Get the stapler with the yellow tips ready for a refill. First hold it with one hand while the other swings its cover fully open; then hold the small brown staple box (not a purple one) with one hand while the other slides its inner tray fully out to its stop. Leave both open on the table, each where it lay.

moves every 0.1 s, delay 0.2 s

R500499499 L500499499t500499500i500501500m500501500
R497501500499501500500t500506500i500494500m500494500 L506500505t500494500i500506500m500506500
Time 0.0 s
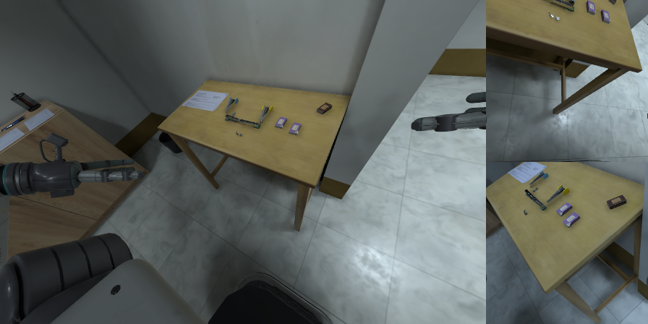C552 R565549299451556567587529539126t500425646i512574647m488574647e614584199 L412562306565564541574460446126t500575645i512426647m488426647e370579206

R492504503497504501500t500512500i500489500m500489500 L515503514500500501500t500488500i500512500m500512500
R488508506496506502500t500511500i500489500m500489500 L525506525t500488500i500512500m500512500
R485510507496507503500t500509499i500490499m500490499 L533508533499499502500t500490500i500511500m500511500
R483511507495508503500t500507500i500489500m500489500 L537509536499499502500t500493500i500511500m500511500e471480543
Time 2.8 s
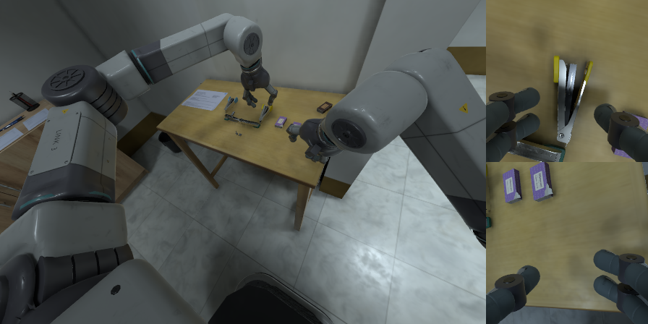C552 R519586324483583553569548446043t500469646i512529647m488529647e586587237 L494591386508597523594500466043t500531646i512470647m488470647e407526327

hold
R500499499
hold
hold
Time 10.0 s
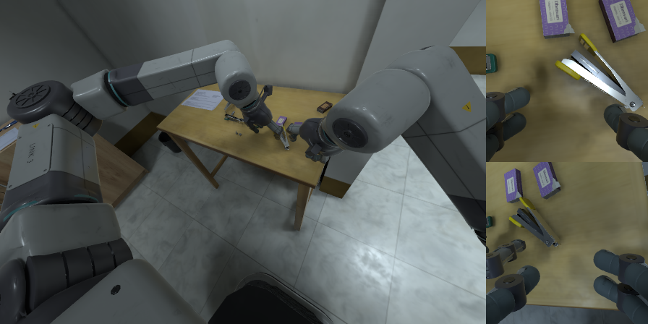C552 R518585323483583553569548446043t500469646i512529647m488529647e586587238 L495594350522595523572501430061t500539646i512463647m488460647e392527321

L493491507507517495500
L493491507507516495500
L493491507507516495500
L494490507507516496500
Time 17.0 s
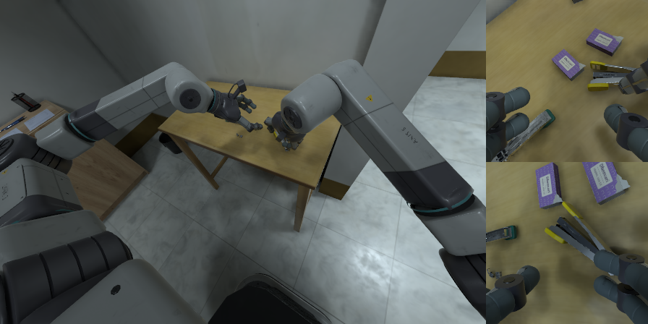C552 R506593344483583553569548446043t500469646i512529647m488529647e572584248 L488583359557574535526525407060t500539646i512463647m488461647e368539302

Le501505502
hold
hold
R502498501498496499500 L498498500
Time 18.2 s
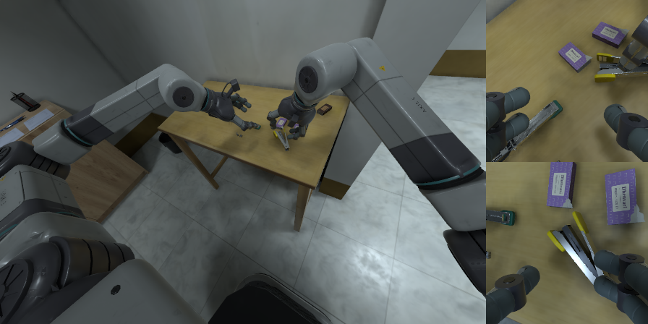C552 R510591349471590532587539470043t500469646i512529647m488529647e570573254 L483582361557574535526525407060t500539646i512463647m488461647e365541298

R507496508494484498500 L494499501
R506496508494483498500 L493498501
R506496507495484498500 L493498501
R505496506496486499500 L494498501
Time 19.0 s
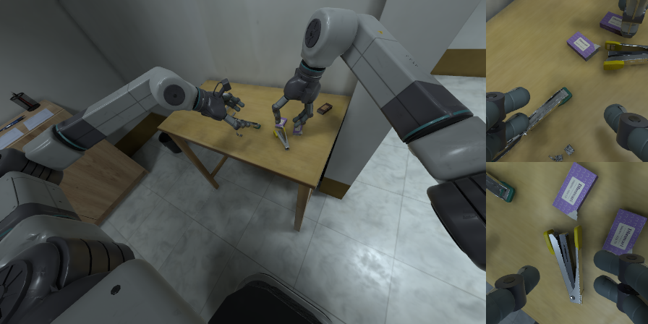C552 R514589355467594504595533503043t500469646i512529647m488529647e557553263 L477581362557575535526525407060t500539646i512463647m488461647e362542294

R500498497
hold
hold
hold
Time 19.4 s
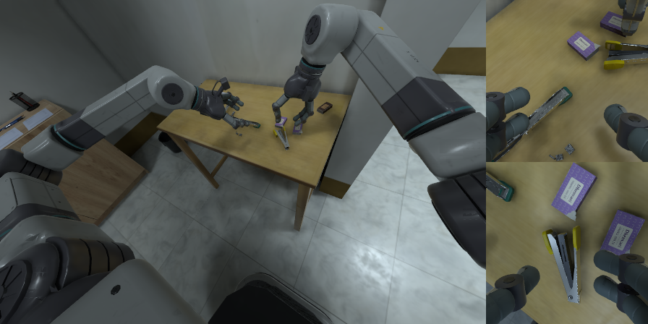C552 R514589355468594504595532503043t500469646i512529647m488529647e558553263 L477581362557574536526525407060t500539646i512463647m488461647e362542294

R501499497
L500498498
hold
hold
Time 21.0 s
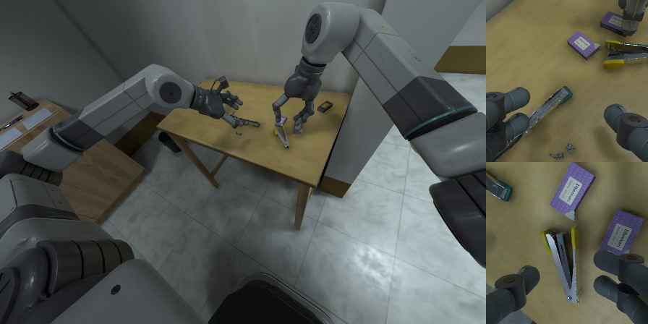C552 R514588355468595505595532503043t500469646i512529647m488529647e558553263 L477580362557574536526525407060t500539646i512463647m488461647e362543294

hold
Re497499501 Le503506503
hold
Le503504502
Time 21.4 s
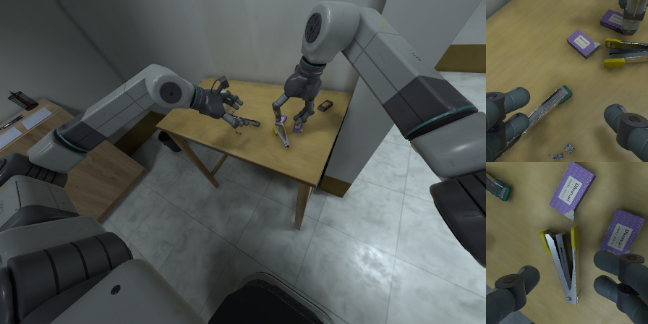C553 R514588354468594504595532503043t500469646i512529647m488529647e558553262 L476580361557575535526525407060t500539646i512463647m488461647e362544293

L499499499e503507502
Le503507503
Le503506503
L500499498e503508503
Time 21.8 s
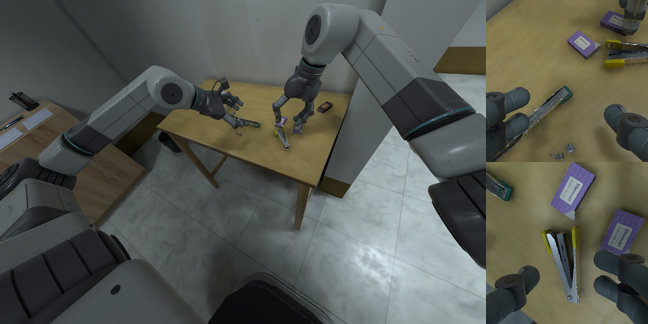C552 R514589355468595504595532503043t500469646i512529647m488529647e558553263 L477581362557574535526525407060t500539646i512463647m488461647e363550294

Le504511503
Le505516503
R500497498 Le507519503
Le508525502
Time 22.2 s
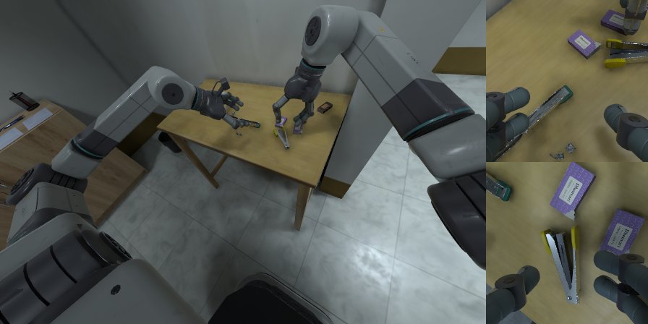C552 R514589355468595504595532503043t500469646i512529647m488529647e558553262 L477581362557574535526525407060t500539646i512463647m488461647e364556295

Le511528502
Le513529502
Le510519502
hold
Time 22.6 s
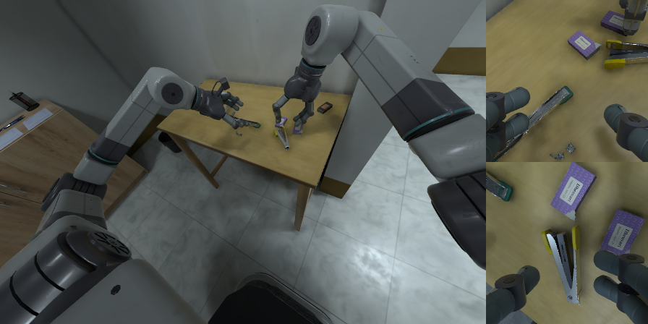C552 R514589355468595504595532503043t500469646i512529647m488529647e558553263 L477581362557574535526525407060t500539646i512463647m488461647e369571295

hold
R500501498501499500500t500503500i500498500m500498500 L506502497
R499505499501499499500t500508500i500492500m500492500 L513506495
R499507499501500499500t500513500i500488500m500488500 L516507494501499500500
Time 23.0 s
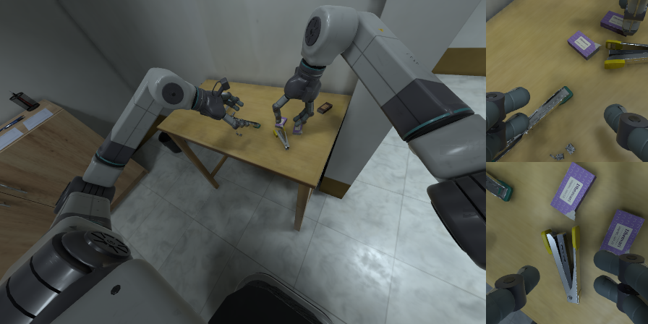C552 R514589355468595505595532504042t500470646i512529647m488529647e558554263 L478582362557574535526525407060t500539646i512463647m488461647e370572296

R498507499502500499500t500513500i500488500m500488500 L516507494
R498507500502500499500t500512500i500488500m500488500 L517508494500499500500
R498507500502500499500t500504499i500497499m500497499 L519509493
R499508499502499499500t500502500i500498500m500498500 L520509493500499500500
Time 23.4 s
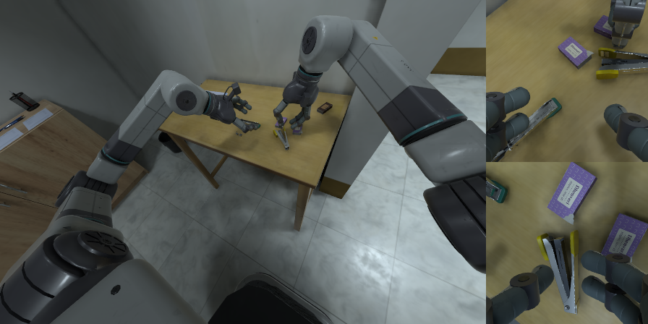C552 R513593355469595506595530505015t500484646i512516647m488516647e557555262 L485586360556574536527525407060t500539646i512463647m488461647e372571299

R499508499502499498500t500501500i500499500m500499500 L519509493
R499507500t500505498i500496499m500496499 L519509493
R498506499t500502500i500498500m500498500 L518509494501499500500
R499506499501500500500t500502500i500499500m500499500 L515508498
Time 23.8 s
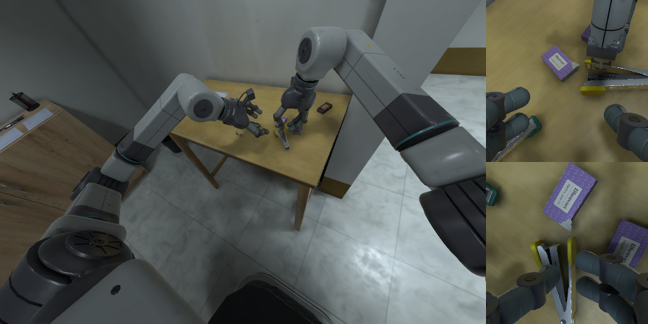C552 R513597356471595508596528506011t500486646i512514647m488514647e557557262 L493590358556575537528525407060t500539646i512463647m488461647e376574302

R500506498t500503499i500497499m500497499 L511507502
R501505498t500501500i500499500m500499500 L509506504
R500504498t500503499i500497499m500497499 L508505503
R500504498t500503499i500497499m500497499 L506505503
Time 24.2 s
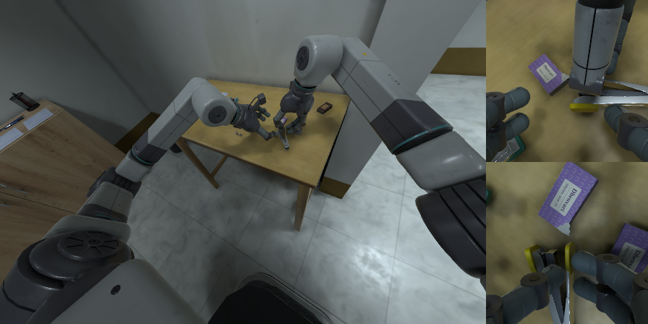C552 R512600356471595509596528506004t500490645i512511646m488511646e557559262 L499595358555574538528526408060t500539646i512463647m488461647e382579304

R500506498t500502499i500498499m500498499 L504505503
Rt500502499i500498499m500498499 L503504502
R500505498m500499500 L503503502
Rt500502500i500498500 L503504503
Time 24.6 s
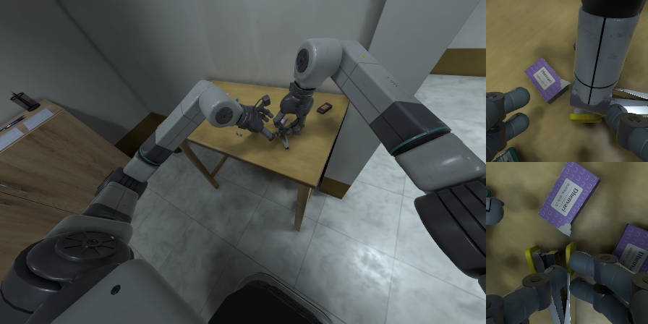C552 R512601357471595509596529507001t500492643i512510645m488509645e557559262 L502598360555574537528526408060t500539646i512463647m488461647e385582306

L502505503
Rt500500501 L500505501
Rm500498499 L498505500
Ri500497499 L497504499e499504497
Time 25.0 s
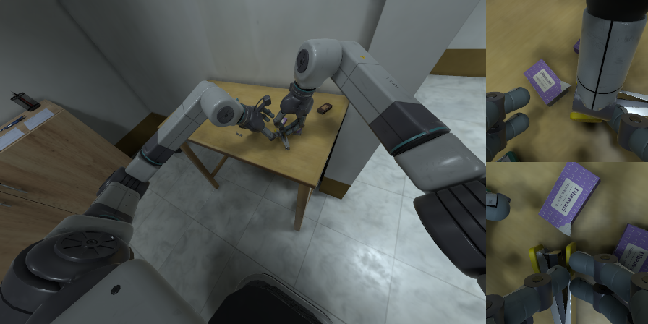C552 R512601357471595510596528506000t500493643i512510646m488509645e557559262 L502598360556574537528525407060t500539645i512463647m488461647e386583306

L495502498
L494501495t500502501
L492499493
L489498489500499501500
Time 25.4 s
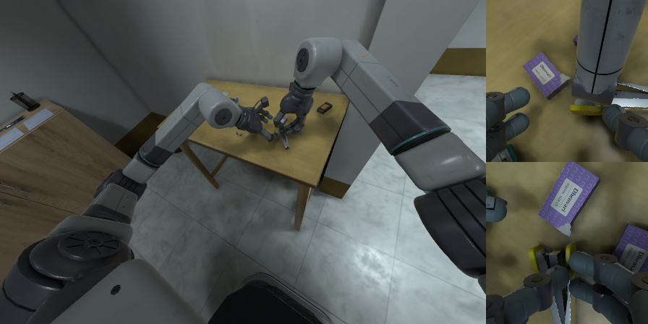C552 R512601357471595509596529507000t500493643i512510646m488509645e557559262 L500599359556574537528525407059t500538646i512463647m488461647e383582304

L488497485499499502500
L490498482499499502500
L493499481499498502500t500499499
L496498480499498502500
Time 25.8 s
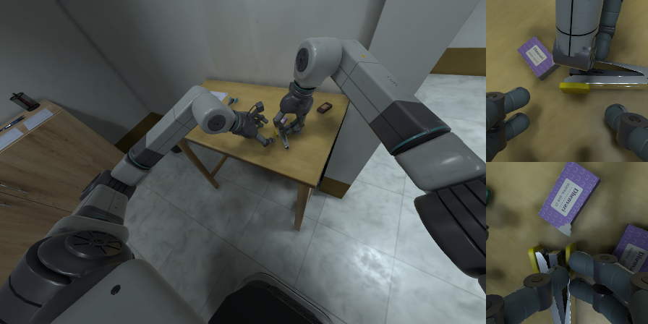C552 R512601357471595509596529507000t500493643i512510646m488509645e557559262 L495599355554576537529525408061t500540646i512463647m488461647e379578302

L500498480498499502500
L504499480498499503500
L507500481498498503500
L510499482
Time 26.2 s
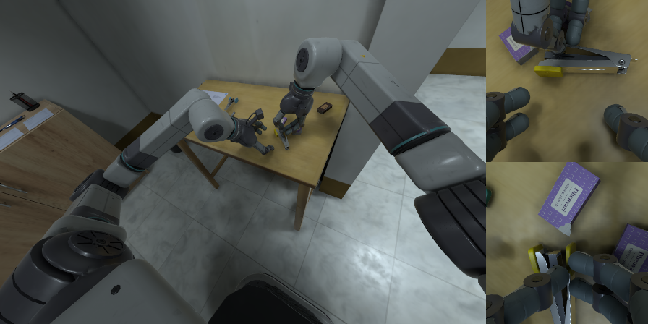C552 R512601357471595509596528507000t500493643i512510646m488509645e557559262 L494599346551578537530524408060t500539645i512463647m488461647e376576301

L513499484499499502500
L516500488498498502500
L518499490498498502500
L516499493
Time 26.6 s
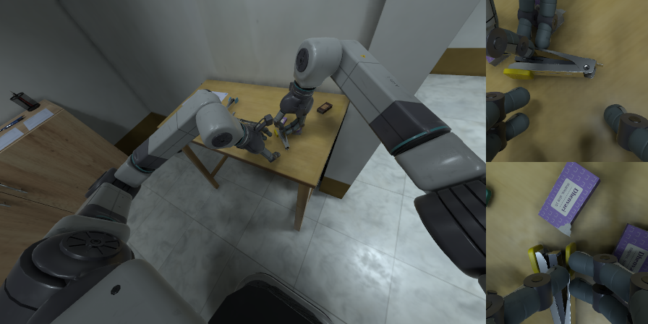C552 R512601357471595509596528507000t500493643i512510646m488509645e557559262 L499600339547580536532523408060t500539645i512463647m488461647e381580304

L512499496
L510499498e515511504
L508499499500500501500e514510503
L505499499
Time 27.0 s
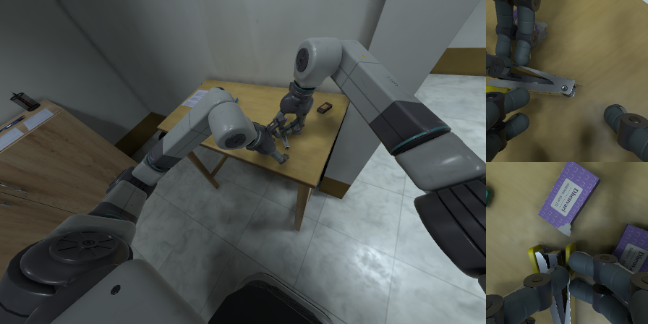C552 R512601357471595509596528507000t500493643i512509646m488509645e557559262 L505600337545582536533522408060t500539645i512463647m488461647e390585307

L502497500500500500500
Rm500499500 L499495499
L498492499
L498490499
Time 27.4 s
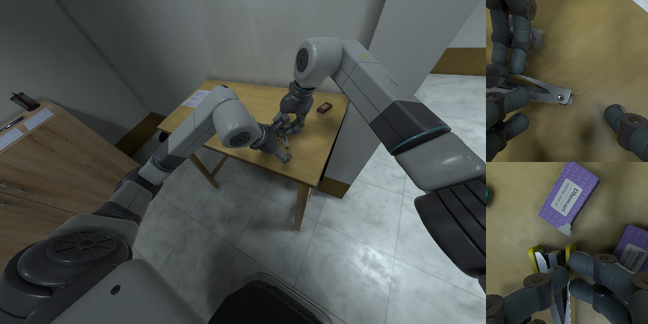C552 R512601357471595509596528507000t500493643i512509646m488509645e557559262 L506599337545582535532522408060t500539645i512463647m488461647e394587308

L499490499
L499493499
hold
hold
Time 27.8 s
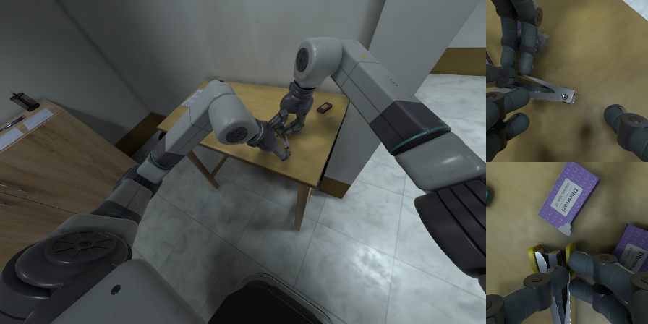C552 R512601357471595509596528507000t500493643i512509646m488509645e557559262 L506596337545582536532522408060t500539645i512463647m488461647e394586309

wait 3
L501499500
hold
hold
L500499499
hold
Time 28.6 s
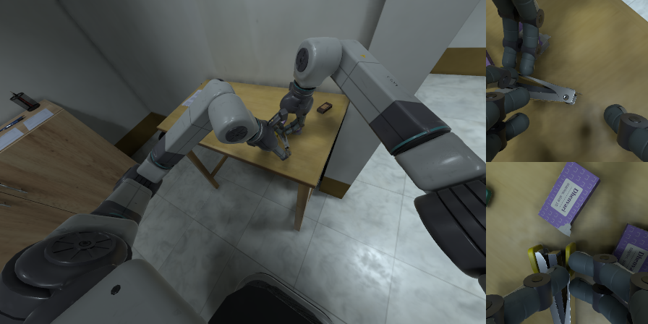C552 R512601357471595509596528507000t500493643i512509646m488509645e557559262 L506596337545582535532522408060t500539645i512463647m488461647e394586309

L499499500
R500502498 L496498503
R500498498t500500501 L492497506501501499500
R500496498500500499500i500499500m500499500 L489495509501501498500
R500494498t500500499i500501500m500501500 L488495509501501498500
R501495497i500502500 L488495509502501498500
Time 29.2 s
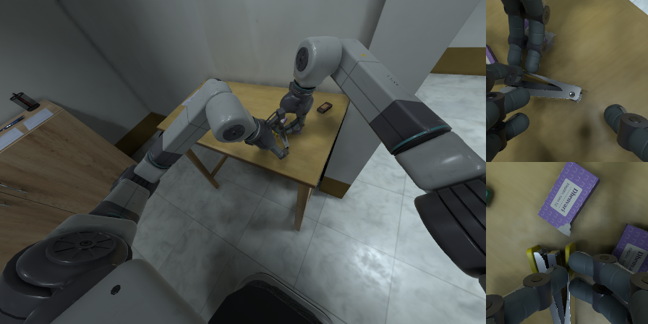C552 R512600356471595509596528506000t500492644i512509646m488508645e557559262 L504595338546582536532522408060t500539645i512463647m488461647e391584308

R503497497t500497500m500502500 L488495510502502498500
Rt500496502i500502501m500503501 L491497511501502498500
R501500498t500495502i500502501m500503501 L494498512501501498500
R500502498i500502501 L499499514501501498500
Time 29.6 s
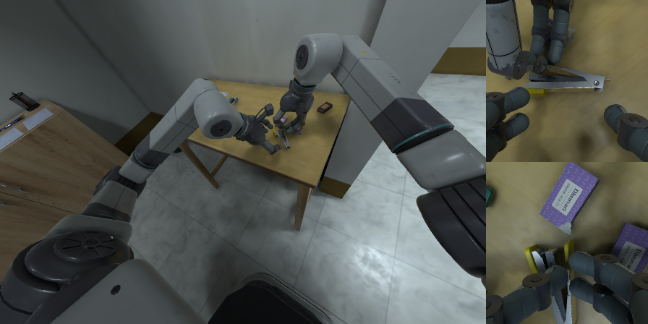C552 R512599356472596509596528506001t500492643i512510646m488509645e557558262 L499594343549579536531523408060t500539645i512463647m488461647e384580305

R501503498 L504500513501501498500
R501503498 L506501513502501498500
R500503498t500502500i500497500m500498500 L506501513e510510502
R500503498t500504501i500495500m500496501 L505500513501501499500
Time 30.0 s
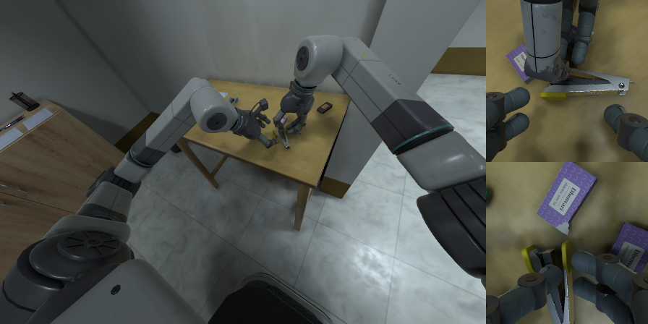C552 R512600356472596509596528507007t500487645i512512646m488512646e557559262 L498594349552577536530523407060t500539645i512463647m488461647e382579304

R500503498i500495500 L506501513501501498500
Rt500504500i500495500m500495500 L505501512501501498500
Rt500505500i500496500m500495500 L504500510501501499500
R501504498t500502499i500499499m500498499 L503499505
